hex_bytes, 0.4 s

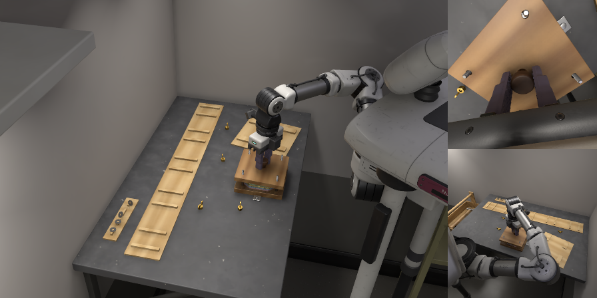R 131 911 1153, -3 100 2, 68 1 73, 29. Base. Camera 987, 1 60 80, 100 -1 0

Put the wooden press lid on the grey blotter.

8097FB7917CE788800FFF800800800
